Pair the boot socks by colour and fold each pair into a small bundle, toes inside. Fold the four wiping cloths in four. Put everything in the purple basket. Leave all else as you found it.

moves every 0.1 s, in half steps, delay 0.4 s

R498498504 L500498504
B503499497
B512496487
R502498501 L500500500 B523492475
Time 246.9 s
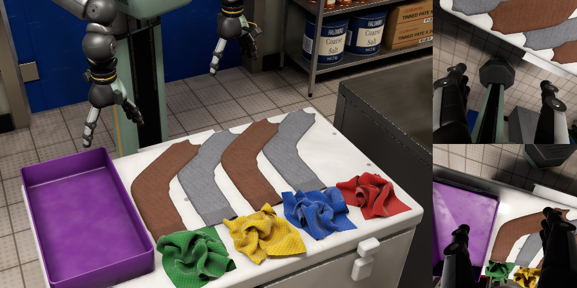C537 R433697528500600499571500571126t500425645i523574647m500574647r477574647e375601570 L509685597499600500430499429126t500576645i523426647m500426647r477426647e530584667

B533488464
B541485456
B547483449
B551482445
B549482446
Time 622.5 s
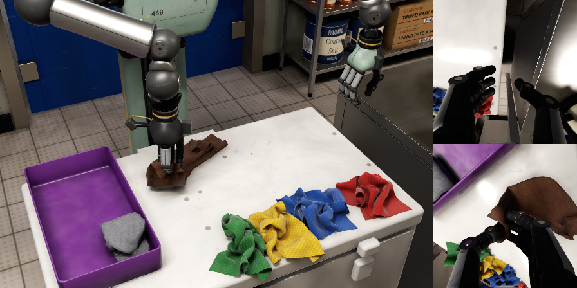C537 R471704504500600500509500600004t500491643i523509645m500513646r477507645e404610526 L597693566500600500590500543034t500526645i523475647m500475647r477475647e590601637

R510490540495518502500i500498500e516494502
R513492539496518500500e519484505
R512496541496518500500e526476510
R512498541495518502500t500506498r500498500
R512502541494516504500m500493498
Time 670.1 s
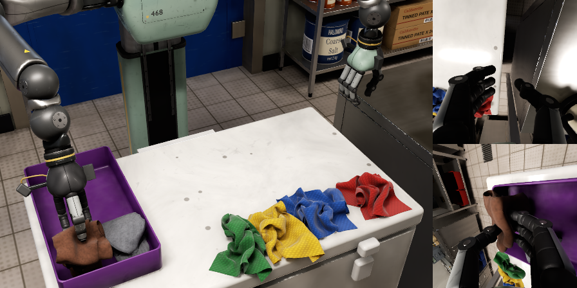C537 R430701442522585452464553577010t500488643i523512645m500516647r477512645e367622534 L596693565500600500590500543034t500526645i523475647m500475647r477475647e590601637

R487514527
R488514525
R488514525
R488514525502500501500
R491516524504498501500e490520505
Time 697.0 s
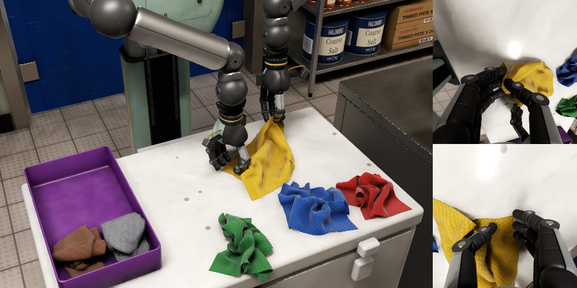C537 R508725528500600500422500563026t500477645i523522646m500521646r477522647e443617523 L539709561503598483523482404000t500507642i523494645m500490646r477494644e590607613

R497502501
R497504501
R497504501
R497504501
R497504501
hold
R497504503t500501500i500499500m500499500r500498499
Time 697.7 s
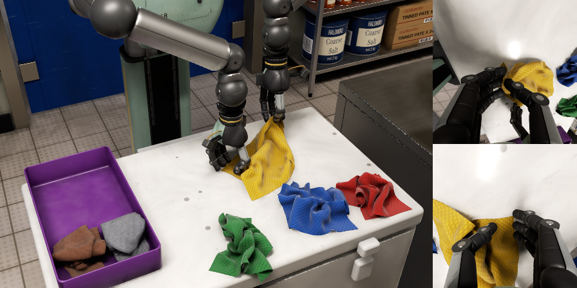C537 R508726528500600500422500563026t500477645i523522646m500521646r477522647e444617523 L539709561503598483523482404000t500507642i523494645m500490646r477494644e590607613

Rt500502500
R494504504t500505498i500497499m500498499r500496499
R493504506t500509497i500496499m500496499r500495499
R492504505i500496499
hold
R494502504t500504500i500497500m500497500r500498500
R494502504t500503500r500498500
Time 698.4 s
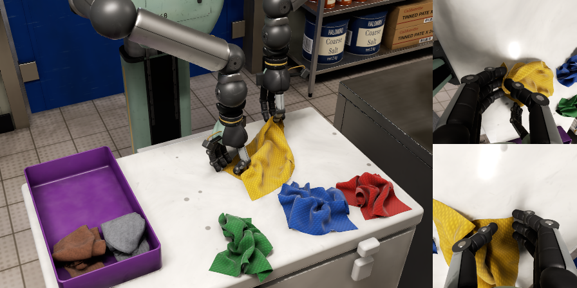C537 R508727528500600500422500563024t500479644i523521646m500520646r477520646e443618523 L539709561503598483523482404000t500507642i523494645m500490646r477494644e590607613

R494502504t500503500i500498500m500498500r500498500
R494502504t500503500i500498500m500498500r500497500
R494504504i500498500m500498500
R494504504t500502500i500498500m500498500r500498500
R494502504t500502500i500498500m500498500r500498500
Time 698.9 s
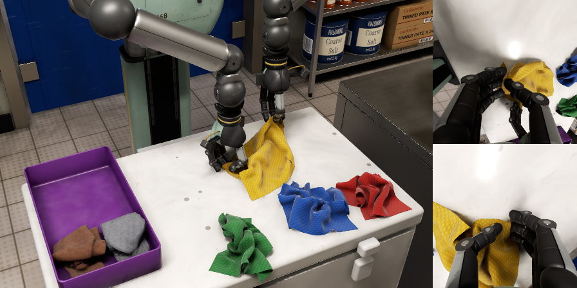C537 R507727529500600500422500563011t500487642i523516645m500516645r477515645e443618523 L539709561503598483523482404000t500507642i523494645m500490646r477494644e590607613

R494504504t500502500r500498500
R494504504i500499500m500499500
Rt500502500m500499500r500498500
R497502503i500499500
hold
